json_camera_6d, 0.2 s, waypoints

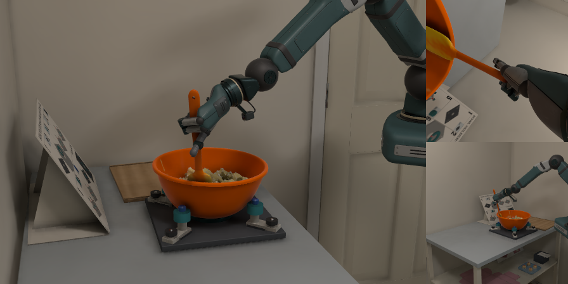R -90 -31 1240, -92 26 29, -14 47 -87, 0, tips 65 96 80, 23 46 56, 5 45 54. Base. Camera 606, 0 -96 -28
{"arm": {"position": [-0.090, -0.031, 1.240], "rotation": [0.368, 0.841, 0.397, -0.139, 0.472, -0.870], "gripper": 0.000, "thumb": [0.065, 0.096, 0.080], "index": [0.023, 0.046, 0.056], "middle": [0.005, 0.045, 0.054]}, "base": [0.000, 0.000, 0.000]}

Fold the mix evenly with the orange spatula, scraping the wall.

{"arm": {"position": [-0.129, -0.010, 1.262], "rotation": [0.447, 0.801, 0.398, -0.163, 0.510, -0.845], "gripper": 0.000, "thumb": [0.064, 0.096, 0.080], "index": [0.023, 0.048, 0.055], "middle": [0.005, 0.048, 0.052]}, "base": [0.000, 0.000, 0.000]}
